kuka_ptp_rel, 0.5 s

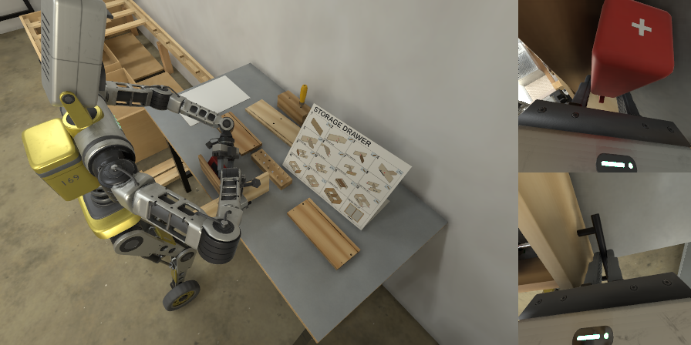R joints 88 69 -118 124 72 -65 59, 326 -281 56, 1 1 -100, -1 -100 -1, 11. L joints 59 6 -87 55 127 -67 135, 380 -118 48, -51 -69 -51, 73 -4 -68, 42. Torso joints 448. Base. Camera 91 -765 1001, 34 49 -80, 82 -58 0

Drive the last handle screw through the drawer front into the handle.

R: GRIP(0.0)
L: GRIP(1.2)
